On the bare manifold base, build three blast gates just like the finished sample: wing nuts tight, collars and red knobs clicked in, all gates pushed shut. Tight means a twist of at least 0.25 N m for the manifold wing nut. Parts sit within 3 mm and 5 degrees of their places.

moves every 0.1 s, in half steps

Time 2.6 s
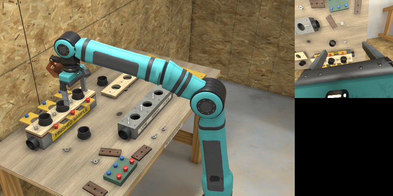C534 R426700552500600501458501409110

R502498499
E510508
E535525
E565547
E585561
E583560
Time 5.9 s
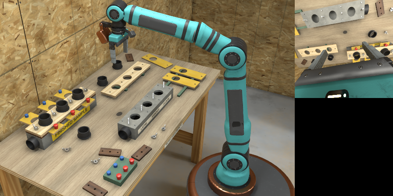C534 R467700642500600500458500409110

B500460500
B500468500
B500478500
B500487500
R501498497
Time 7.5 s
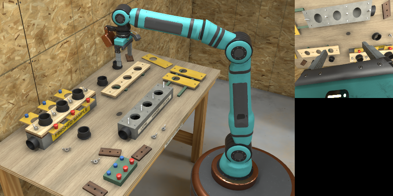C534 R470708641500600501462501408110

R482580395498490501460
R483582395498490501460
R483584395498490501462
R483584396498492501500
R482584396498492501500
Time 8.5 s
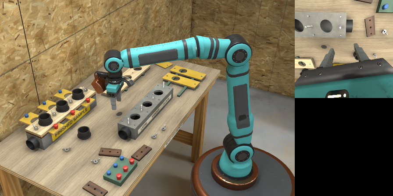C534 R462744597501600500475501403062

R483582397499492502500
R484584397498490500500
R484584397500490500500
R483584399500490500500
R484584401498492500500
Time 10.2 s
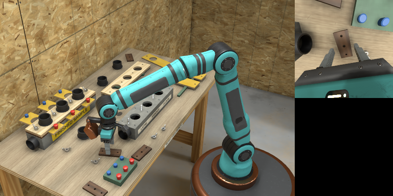C534 R455778562500600500486500401062

hold
hold
R504496501
hold
hold
R502510500500498500500
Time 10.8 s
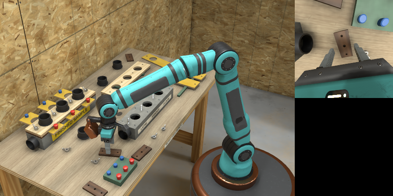C534 R455777562500600500486500401062

R500524500
R500534500
R500534500
R502524500500500500500
R504514499
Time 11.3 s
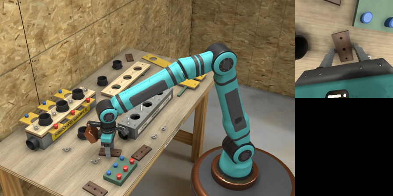C534 R455784562500600500486500401062

hold
R502498502
hold
R502496502500500500460
R502498500500500500460
R502498500500500500460
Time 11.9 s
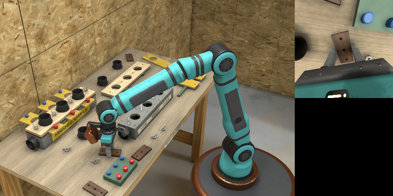C534 R455784562500600500486500401045

R502498500500500500460
R502496502500500500490
R502496502500500500490
R502496502500500500490
hold
hold
R502498500
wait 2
R502486502
R502472502
R505446507500502500500
R512422516500504500500
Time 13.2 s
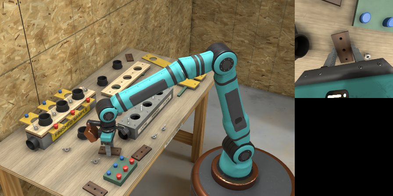C534 R455781562500600500486500401045

R523402537500510500500
R535390555500516500500
R546390573500522500500
R553396586500526500500
R560410595500530500500
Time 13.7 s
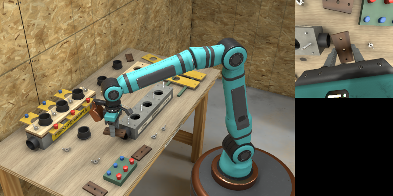C534 R462760573500600500474500403045

R563426603501530498500
R564458602501530497500
R558490594502528499500
R545514572502522499500
R532524549502514499500
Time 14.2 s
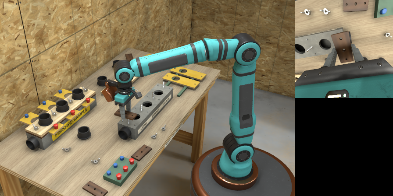C534 R474752593500600500455500411045

R517520525
hold
hold
hold
R503504501501502502500
R503512501
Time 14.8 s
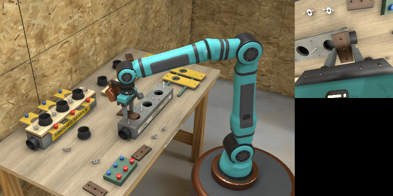C534 R476755596501600500452501412045

R503520501
R503524501
R501528502
R503534501
R503534501
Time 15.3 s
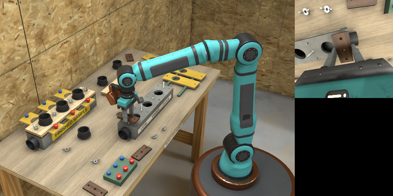C534 R476761596500600500452501413045

R503532501
R503526501
R503520501
R503512501
R502508503
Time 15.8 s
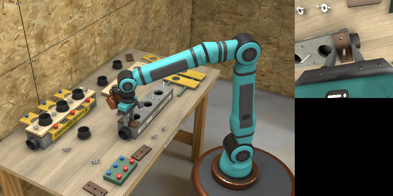C534 R476767596500600500452501412045

hold
hold
R504500503500500500510
hold
hold
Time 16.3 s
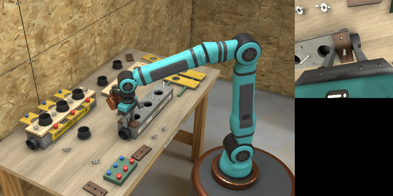C534 R476767596500600500452500413055

hold
R502496499
R502488499
R502476499
R500452496
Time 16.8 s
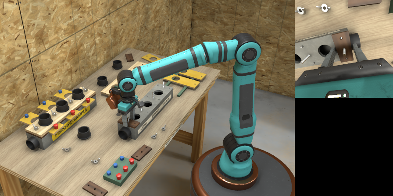C534 R476765596500600500452500412055

R497434486
R489426465500502500500
R481434442
R472454413500504500500
R466474391500504500507
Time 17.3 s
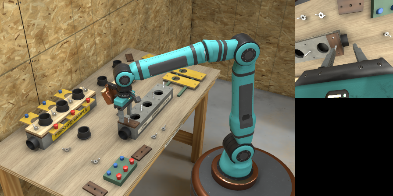C534 R472753585500600501450500413055

R459488376500504500500
R458494372500504500500
R458496369
R457496370498504501500
R456498370498504501500
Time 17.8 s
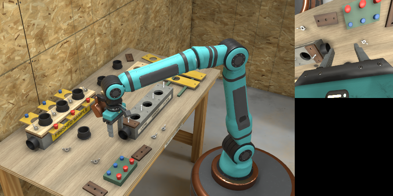C534 R463752558500600501448501415062

R457500372497506499500
R459510373
R460520374497504499500
R463538379498504501500
R462554386498504501500
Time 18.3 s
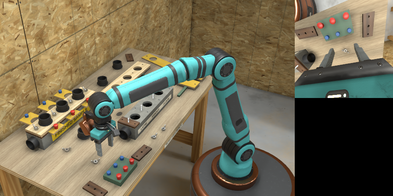C534 R453756531500600501445501417062

R465570392498504501500
R465578396498504501500
R469582403498504501500
R472576410
R478562430498502501500
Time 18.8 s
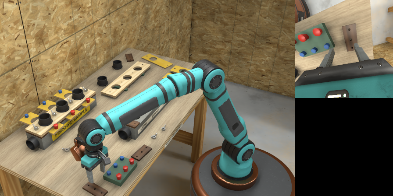C534 R446773510500600500443500418062

R486542449500502500500
R493522473
hold
R500500497
hold
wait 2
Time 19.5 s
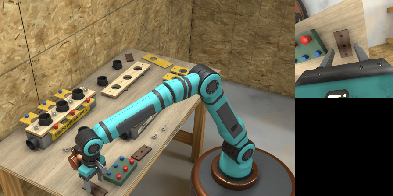C534 R444778505500600500442500418062

R500510500
R500522500498500501500
R500532500
R503530500
R503520500
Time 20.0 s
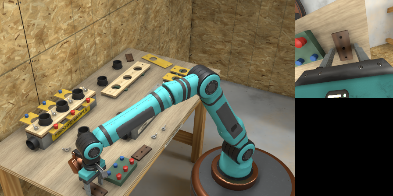C534 R444783505500600500442500418062

R503512500
hold
hold
hold
R503496500500500500460
R503496500500500500460
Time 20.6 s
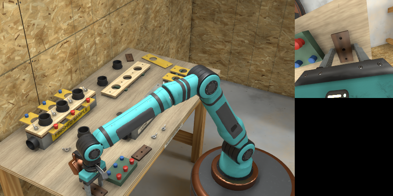C534 R444784505500600500442500418059

R501496502500500500460
R501498502500500500490
R501496502500500500490
R503496500500500500490
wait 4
R503486500
R503474505
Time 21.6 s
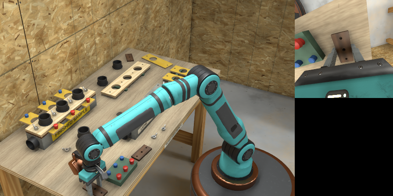C534 R444784505500600500442500418045

R509448516
R514426534
R522406555
R531398574500498500500
R537398589
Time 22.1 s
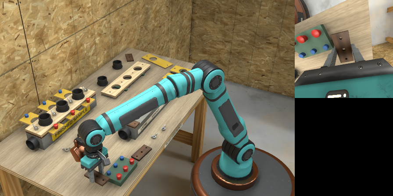C534 R447770513500600500442500418045

R542404598500496500500
R543414607
R547428613500496500500
R549448621
R552468627502496499500
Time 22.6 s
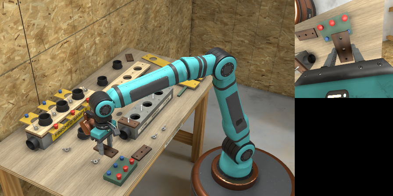C534 R456753535500600499444499417045

R554484630503496501500
R554492632
R555496631501496502500
R554496632500496500500
R554496632
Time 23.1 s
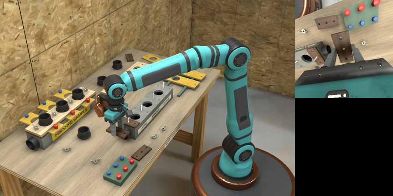C534 R467751562500600499447499415045

R553496632502496499500
R555496633
R554498633503496501500
R555498633
R554498631500496500500
